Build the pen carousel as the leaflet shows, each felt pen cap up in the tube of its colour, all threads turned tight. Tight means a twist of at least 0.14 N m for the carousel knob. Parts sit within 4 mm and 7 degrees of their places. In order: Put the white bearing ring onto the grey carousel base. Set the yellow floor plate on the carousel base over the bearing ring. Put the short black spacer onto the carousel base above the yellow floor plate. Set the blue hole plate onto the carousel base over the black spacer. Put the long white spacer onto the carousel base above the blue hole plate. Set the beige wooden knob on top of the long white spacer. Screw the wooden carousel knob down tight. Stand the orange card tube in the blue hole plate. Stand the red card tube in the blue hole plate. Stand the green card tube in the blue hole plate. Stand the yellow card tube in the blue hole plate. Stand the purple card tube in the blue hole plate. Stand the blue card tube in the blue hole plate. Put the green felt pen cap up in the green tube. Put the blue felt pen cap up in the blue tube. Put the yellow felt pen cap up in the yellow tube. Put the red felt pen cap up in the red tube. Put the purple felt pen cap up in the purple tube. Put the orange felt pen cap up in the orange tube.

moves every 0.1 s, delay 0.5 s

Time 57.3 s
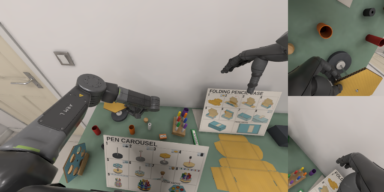C547 R584561327500600500481500598096t515488623i521606624m504606625r487607622l472604602e635554256 L471640357418511556496401514002t516461624i524445626m505444625r490457555l478458551e449569320 E505546

hold
hold
hold
Lt501492497i499506498m500504498
Lt501500500i500501500m500501500
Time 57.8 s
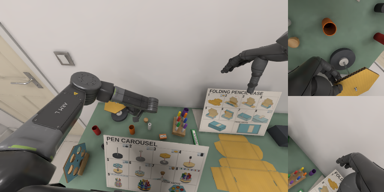C547 R584561327500600500481500598096t515488623i521606624m504606625r487607622l472604602e635554256 L471639357419511557489401505002t516462624i524445626m505445625r490457555l478458551e446568320 E505546

Lt500501500i500499500m500499500
Lt500501500i500498500m500498500
Lt500501500i500497500m500497500
Lt500502500i500497500m500497500
Lt500505500i500493500m500494500r500501504l500501503
Lt499505500i500495500
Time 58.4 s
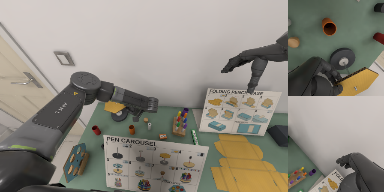C547 R584561327500600500481500598096t515488623i521606624m504606625r487607622l472604602e635554256 L471639357419511557490401505004t516464625i524444626m506445625r490457555l478458551e446568320 E505546

Lt499503500r500502506l501502506
Lm501499500r500501504l501501503
L499501499501500501500r500500504
L499503499501500502500r500500502l500500502
L499505499502500504500r500500502
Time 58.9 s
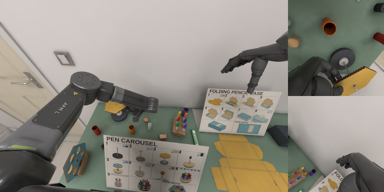C547 R584561327500600500481500598096t515488623i521606624m504606625r487607622l472604602e635554256 L471639357419511557490401505014t516468625i524438626m506439625r490458558l478459552e446568320 E505546

L498506499502500505500r500500502
L498508499502500505500l501500502
L499510499502500504500r500501501
L499513499501500500500r500501501
L498516499498500494500
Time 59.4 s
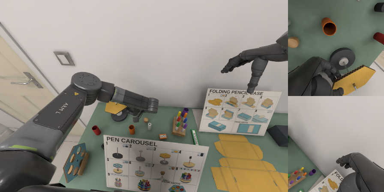C547 R584561327500600500481500598096t515488623i521606624m504606625r487607622l472604602e635554256 L471640357418509557491400504018t515470625i524436626m507437625r490459564l478461557e448569320 E505546

L497518500496500490500e482512497
L496519500496500488500e479514497
L496520500496500487500
L497520500496500487500
L497519501495500488500
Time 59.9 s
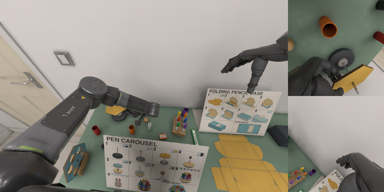C547 R584561327500600500481500598096t515488623i521606624m504606625r487607622l472604602e635554256 L471645357418504557496400502018t515470625i524436626m507437625r490460566l479461559e450573319 E505546

L497519500495501488500
L497516500496501489500
L497512499497500490500
L498509499497500491500
L499506499497500492500
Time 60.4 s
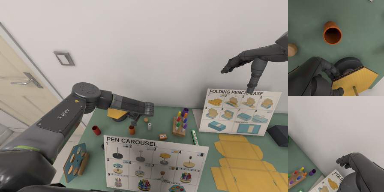C547 R584561327500600500481500598096t515488623i521606624m504606625r487607622l472604602e635555256 L470656357421525556476403508018t515470625i524436626m507437625r490460566l479461559e441579317 E505546

L499505500497500494500
L498504500498500494500
L498504500498500494500
L499503499498500494500
L499502499498500496500
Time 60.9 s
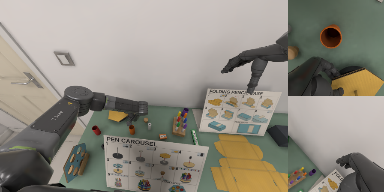C547 R584561327500600500481500598096t515488623i521606624m504606625r487607622l472604602e635555256 L469664357427541554460410515018t515470625i524436626m507437625r490460566l479461559e434581316 E505546

hold
L499500499500500499500
hold
hold
L510499495t500502499i500498499m500498500
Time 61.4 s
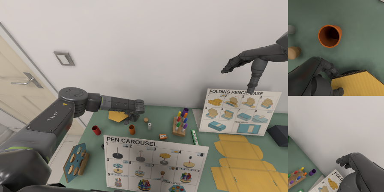C547 R584561327500600500481500598096t515488623i521606624m504606625r487607622l472604602e635555256 L469666357431550552451415518018t515470625i524436626m507437625r490460566l479461559e430582315 E505546

L522497490t500508499i500493499m500492500
L532490487t500513500i500487500m500487500
L531478486
L518459487498499498500e503477507
L500444487495497495500
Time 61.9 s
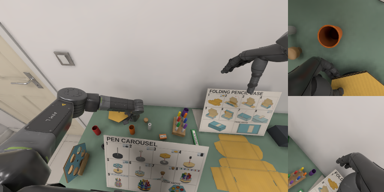C547 R584561327500600500481500598096t515488623i521606624m504606625r487607622l472604602e635555256 L470667357432551552450415518018t515470625i524436626m507437625r490460566l479461559e430582315 E505546

L480442481489492490500
L468450471483488485500
L460463463479484481500
L456474459476483478500
L455486457475482478500
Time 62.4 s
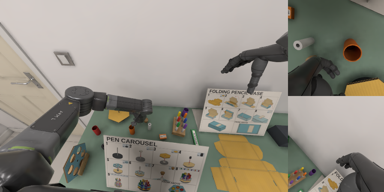C547 R584561327500600500481500598096t515488623i521606624m504606625r487607622l472604602e635554256 L481656351432553551449416519044t515482624i524424626m507424625r490460566l479461559e433575318 E505546

L455493457475482478500
L455499457475482478500
L454504457475482478500e446504445
L455515458476482478500e456504446
L458527460477483479500
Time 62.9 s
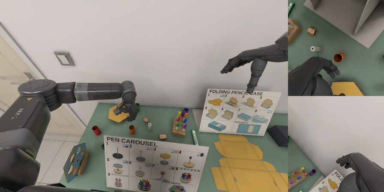C547 R584561327500600500481500598096t515488623i521606624m504606625r487607622l472604602e636555256 L467638334445582516422443527045t515483624i524423626m507423625r490460566l479461559e402570306 E505546

L469540470483488485500
L480548481489493491500
L492543492495497496500
L498533497
L501518500
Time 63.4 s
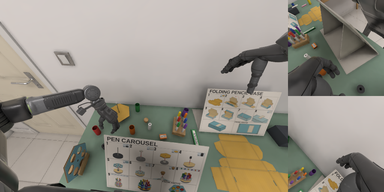C547 R585561327500600500481500598096t515488623i521606624m504606625r487607622l472604602e636555256 L447641312482593468402486515045t515483624i524423626m507423625r490460566l479461559e378573281 E505546

hold
hold
hold
hold
hold
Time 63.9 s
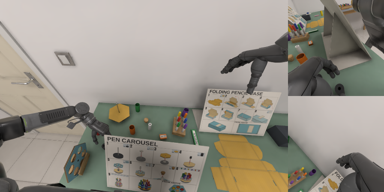C547 R585562327500600500481500598096t515488623i521606624m504606625r487607622l472604602e636555256 L441660304497589454400500507045t515483624i524423626m507423625r490460566l479461559e379581278 E505546

L501499500
hold
hold
hold
L500507499
L500515499
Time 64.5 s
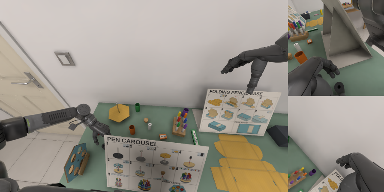C547 R585562327500600500481500598096t515488623i521606624m504606625r487607622l472604602e636555256 L441661305497589455400500507045t515483624i524423626m507423625r490460566l479461559e379581278 E505546

L500521499
L500520500e506508505
L500512500e504504504
Le501501501
hold
L500500499
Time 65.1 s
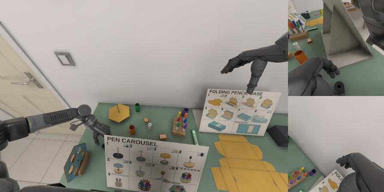C547 R585562327500600500481500598096t515488623i521606624m504606625r487607622l472604602e636555256 L441665304497589455400500507045t515483624i524423626m507423625r490460566l479461559e380583279 E505546

hold
Lt500494500i500506500m500505500
Lt500488500i500512500m500511500
Lt500488500i500513500m500512500
Lt500489500i499513500m500512500
Lt500491500i499506500m500505500
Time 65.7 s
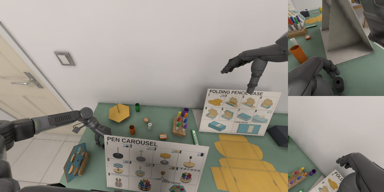C547 R585561327500600500481500598096t515488623i521606624m504606625r487607622l472604602e636555256 L441669305497589455400500507045t515483624i524423626m507423625r490460566l479461559e381584280 E505546

Lt500497499i499502499m500500499
Lt501491497i499504498m499502498r500500498l500500498
Lt501486495i499507497m499505497r500500497
Lt501486495m500506497r500500497l501500497
Lt501485496i499509498m500508498r500500497
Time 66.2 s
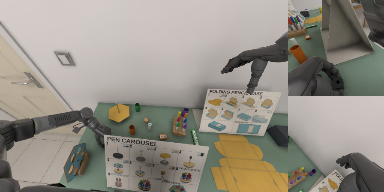C547 R585561327500600500481500598096t515488623i521606624m504606625r487607622l472604602e636555256 L441669305497589455400500507021t515473626i524437627m507436626r490460566l479461559e381584280 E505546

L500492499r500500497l501500498
L500480499r500500497l500500498
L501468506500498500500t502485496r500500497l500500498
L503460515500494500500
L505457528500489500500r500499497l500499498e496483503
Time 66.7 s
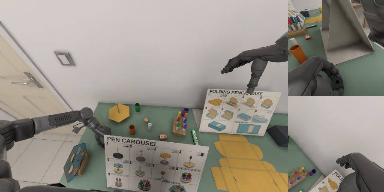C547 R585561327500600500481500598096t515488623i521606624m504606625r487607622l472604602e636555256 L441669305497589455400500507020t515471624i524437626m506435625r490460562l479461556e381584280 E505546

L507458541500484500500e500485508
L509460551500481500500e504488512
L510462554500480500500i498508497r499499499l500499499e507492514
L511462555500479500500e508492515
L510463555500479500500e509492515
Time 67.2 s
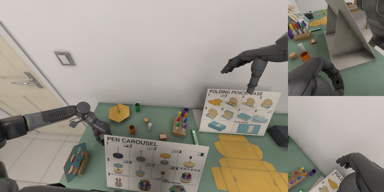C547 R585561327500600500481500598096t515488623i521606624m504606625r487607622l472604602e636555256 L442655310500589455400500500020t515471624i524437626m506436626r491460559l479460553e379578279 E505546

L510463554500479499500r500498499l500499499e511490518
L510463553501479500500
L510468553501479500500
L510476553501480500500
L508491542500483500500
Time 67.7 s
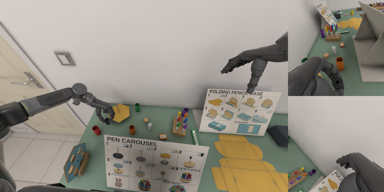C547 R585561327500600500481500598096t515488623i521606624m504606625r487607622l472604602e636555256 L447636336515589457406500466020t515472624i524437626m506436626r490459557l478459552e382573286 E505546

L505509524500490500500
L501518507
L500512500
L500502499501500500500
hold
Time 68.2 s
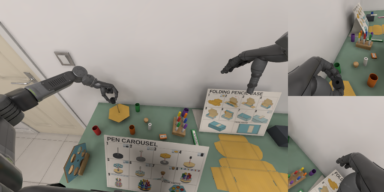C547 R585561327500600500481500598096t515488623i521606624m504606625r487607622l472604602e636555256 L453623362529589465422500437020t515472624i524437626m506436626r490457556l478458551e389570295 E505546

hold
hold
hold
hold
L499499498
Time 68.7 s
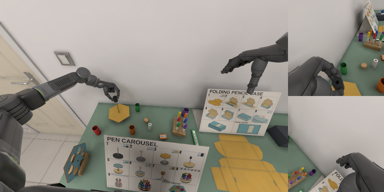C547 R585561327500600500481500598096t515488623i521606624m504606625r487607622l472604602e636555256 L453628365530589466425500434020t515472624i524437626m506436626r490457556l478458551e391573296 E505546

hold
hold
L500499499
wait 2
L500500498501500501500
L500501498503500501500
L500502498503500502500
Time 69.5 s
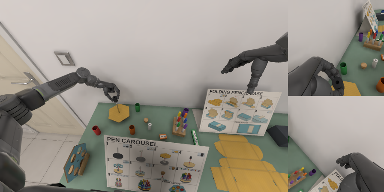C547 R585561327500600500481500598096t515488623i521606624m504606625r487607622l472604602e636555256 L453628364530589466425500434020t515472624i524437626m506436626r490457556l478458551e390573296 E505546

L500503498503500502500
L500504498
L500505499
L500505499
L500505499e501499501
L500505499
L499505499
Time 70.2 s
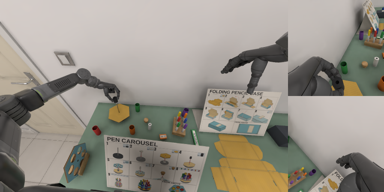C547 R585561327500600500481500598096t515488623i521606624m504606625r487607622l472604602e636555256 L453629364528591469425501434020t515472624i524437626m506436626r490457556l478458551e389573295 E505546

L500506499
L500505499
L500505499
L499504499
hold
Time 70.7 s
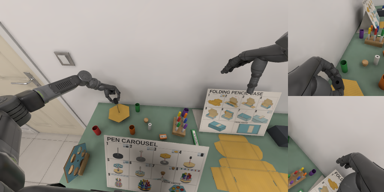C547 R585562327500600500481500598096t515488623i521606624m504606625r487607622l472604602e636555256 L453633364528591469425501434020t515472624i524437626m506436626r490457556l478458551e390573296 E505546

L500500499
hold
hold
L500511499
L500523499
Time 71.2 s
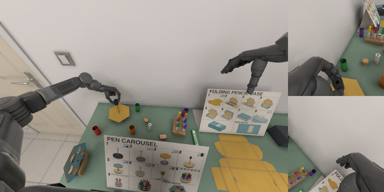C547 R585562327500600500481500598096t515488623i521606624m504606625r487607622l472604602e636555256 L453635364528591469425501434020t515472624i524437626m506436626r490457556l478458551e390575296 E505546

L500534499i499507498m500508496
L500536499
L500538499
L499536499e512517503
L500529499
L499520499
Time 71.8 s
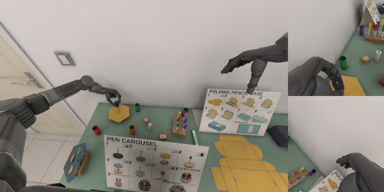C547 R585562327500600500481500598096t515488623i521606624m504606625r487607622l472604602e636555256 L453643364528591469424501434020t515472624i524437626m506436625r490457556l478458551e392579296 E505546

L500510499
hold
hold
hold
Lt501492498i499504499m499504499
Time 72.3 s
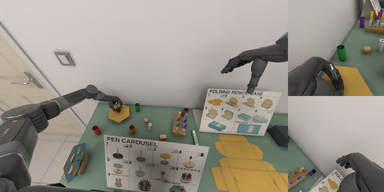C547 R585561327500600500481500598096t515488623i521606624m504606625r487607622l472604602e636555256 L453659364528591469424501434020t515472624i524437626m507436625r490457556l478458551e398587297 E505546

Lt501500500i500501500m500501500
Lt500501500i500499500m500499500
Lt500501500i500498500m500498500
Lt500501500i500498500m500497500
Lt500502500i500497500m500497500
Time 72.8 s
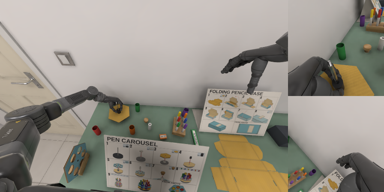C547 R585561327500600500481500598096t515488623i521606624m504606625r487607622l472604602e636555256 L453660364528591469425501434020t515472624i524437626m507436625r490457556l478458551e398587297 E505546

Lt500506500i500492500m500494500r500501504l501502502
Lt500505500l500501503
L500499499t500503500r500502507l501502505
Lr500500504l500501504
Lr500500503
Lr500500502l500500502
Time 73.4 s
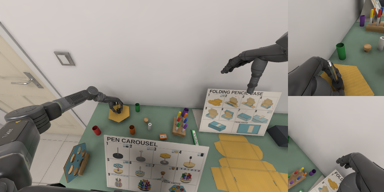C547 R585561327500600500481500598096t515488623i521606624m504606625r487607622l472604602e636555256 L453660364528591469424501434030t515476625i524432626m506431625r490457557l478458551e398587297 E505546

L498493501
L494482505r500500502l500500502
L492468508r500501501
L491456509r500501501
L492446505l501501501e487472501
L494437499501501500500e482468496
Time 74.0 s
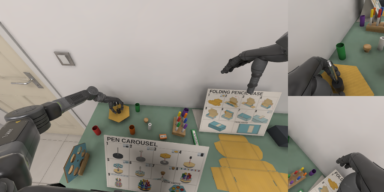C547 R585561327500600500481500598096t515488623i521606624m504606625r487607622l472604602e636555256 L453660364528591469425501434037t515479625i524427626m506428625r490459564l478460557e398587297 E505546

L493436487502504500500e476469487
L489442473504507501500e471471479
L483451459505511502500
L479463447507514503500
L476477440508516503500
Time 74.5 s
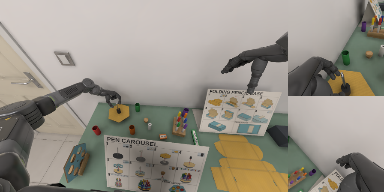C547 R585561327500600500481500598096t515488623i521606624m504606625r487607622l472604602e636555256 L450641367528591469424501434037t515479625i524427626m506428625r490460566l479461559e392576297 E505546

L475488438509517503500
L474495436509517503500
L475499436509517503500
L475500436509518503500
L475500436509518503500
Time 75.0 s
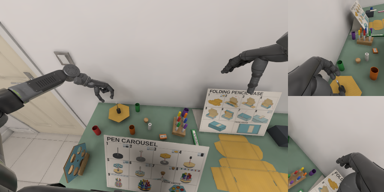C547 R585561327500600500481500598096t515488623i521606624m504606625r487607622l472604602e636555256 L442617350520595474415503447037t515479625i524427626m506428625r490460566l479461560e377565281 E505546

L474500435509518503500
L474500436509517504500
L476507441508516503500e499484443
L480519451506514503500
L487529467504510502500
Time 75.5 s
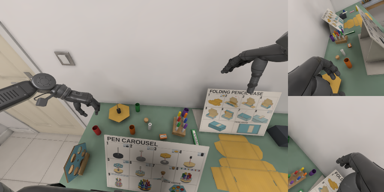C547 R585561327500600500481500598096t515488623i521606624m504606625r487607622l472604602e636555256 L430616320508599486403505475037t515479625i524427626m506428625r490460566l479461560e366559253 E505546

L494532484
L498524497
L500513502
hold
hold
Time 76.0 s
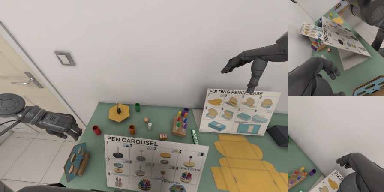C547 R585561327500600500481500598096t515488623i521606624m504606625r487607622l472604602e636555257 L419620293501600499400501501037t515479625i524427626m506428625r490460566l479461560e366551229 E505546

hold
hold
hold
L501499502
hold
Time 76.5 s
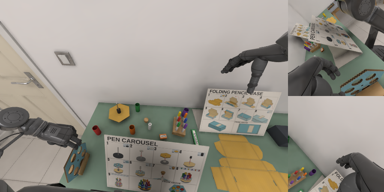C547 R585561327500600500481500598096t515488623i521606624m504606625r487607622l472604602e636555256 L418628291500600500400500503037t515479625i524427626m506428625r490460566l479461560e366551230 E505546

hold
hold
L500508500t500496500i500505500m500503500
L500516500t500494500i500507500m500505500
L500521500m500505500
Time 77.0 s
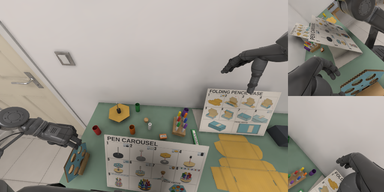C547 R585561327500600500481500598096t515488623i521606624m504606625r487607622l472604602e636555257 L418628291500600500400500503037t515479625i524427626m506428625r490460566l479461560e365551231 E505546

L501519501t500495499i499504499m500502499
L500513501t500499500i500500499m500501500
hold
L500500500i500499500
hold
hold
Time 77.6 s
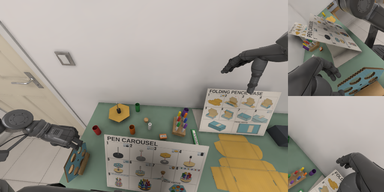C547 R585561327500600500481500598096t515488623i521606624m504606625r487607622l472604602e636555257 L418634291500600500400500503026t515474625i524434626m506433625r490460566l479461560e365552234 E505546

Lt500494500i500504500m500505500
hold
Lt500495500i500504500m500505500
Lt500495500i500504500m500505500
Lt500495500i500504500m500505500
Lt500495500i500504500m500505500
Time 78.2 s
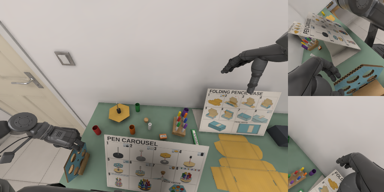C547 R585561327500600500481500598096t515488623i521606624m504606625r487607622l472604602e636555257 L418637291500600500400500503025t515473625i524434625m506434625r490460566l479461560e365552234 E505546

Lt500495500i500504500m500505500
Lt500499500i500504500m500503500
Li500505500m500500499
Lt500497499i500502500m500502499
Lt500489497i499502499m499505498l500500499
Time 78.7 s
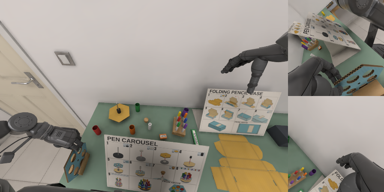C547 R585561327500600500481500598096t515488623i521606624m504606625r487607622l472604602e636555256 L418637291500600500400500503008t515464625i524441625m506442625r490460566l479461560e365552234 E505546

Lt501483495i498504498m499508497r500500497l500500498
Lt502479493i498507497m499510496l501500497
Lt502481493i498508497r500500497
Lm499510495r500500497l501499497
Lr500500497
